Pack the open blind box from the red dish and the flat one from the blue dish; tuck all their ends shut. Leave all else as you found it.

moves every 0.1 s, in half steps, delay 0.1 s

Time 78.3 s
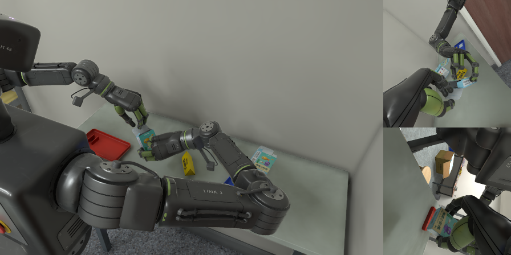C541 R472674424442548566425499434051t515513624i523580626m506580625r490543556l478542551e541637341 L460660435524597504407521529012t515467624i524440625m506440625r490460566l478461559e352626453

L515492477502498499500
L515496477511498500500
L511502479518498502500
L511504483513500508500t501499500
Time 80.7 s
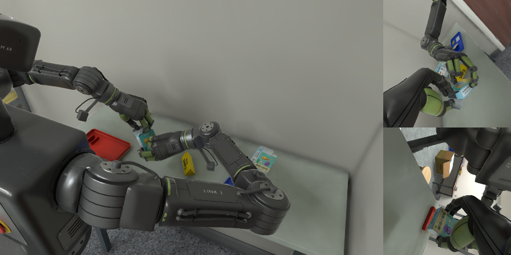C541 R472674424442548566425499434051t515513625i524580626m506580625r490543556l478542551e541637341 L464660430518595526405510530012t515467624i524440625m507440626r490460566l478461559e362622455

L496500506473504501500
L498498505471504502500
L499496504477502502500
L498496501481502500500i500501500
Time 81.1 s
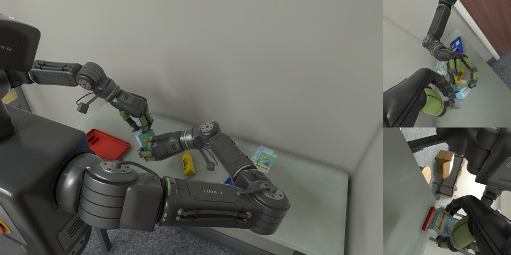C541 R472674424442548566425499434051t515513625i524580626m506580625r490543556l478542551e541637341 L463660431518598511406514531012t515467624i524439625m507440626r490460566l478461559e360623454

L497496499480502499500
L499496498
L501496497497500497500
hold
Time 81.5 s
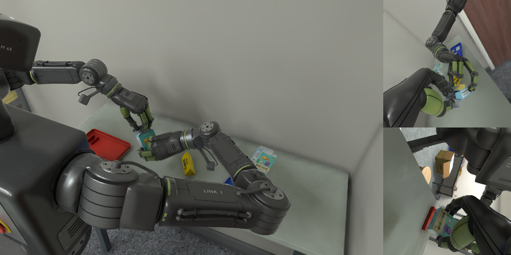C541 R472674424442548566425499434051t515513625i524580626m506580625r490543556l478542551e541637341 L464660431518598498406518530012t515467624i524440625m507440626r490460566l478461559e359625454

hold
hold
hold
L497496497508498499500
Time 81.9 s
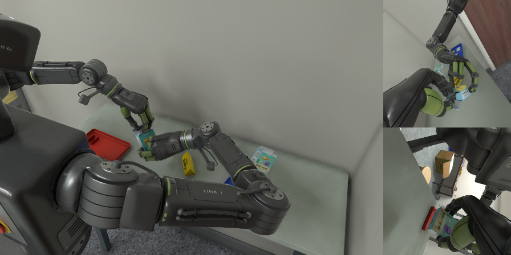C541 R472674424442548566425499434051t515513625i524580626m506580625r490543556l478542551e541637341 L464660430519598498406519530012t515467624i524440625m507440626r490460566l478461559e359625454

L496494495516498498500
L496494495520498497500
L498494494523496498500
L499490492528496501500
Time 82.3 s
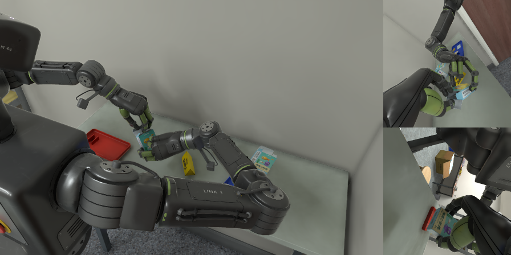C541 R472674424442548566425499434051t515513625i524580626m506580625r490543556l478542551e541637341 L464659430520598508406517530012t515467624i524440625m507440626r490460566l478461559e359624454

L501486491529498502500
L502494493520498501500
L501504496507500502500
L499508498
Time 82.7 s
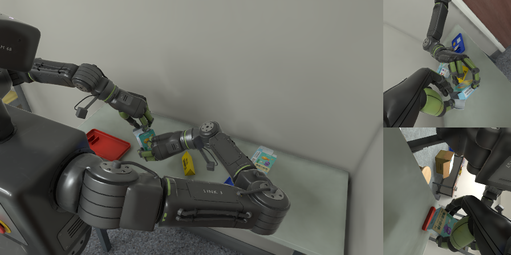C541 R472674424442548566425499434051t515513625i524580626m506580625r490543556l478542551e541637341 L464658430519595526405510531012t515467624i524440625m507440626r490460566l478461559e362621455

L497508499
L496506501
L494504502
L493502505
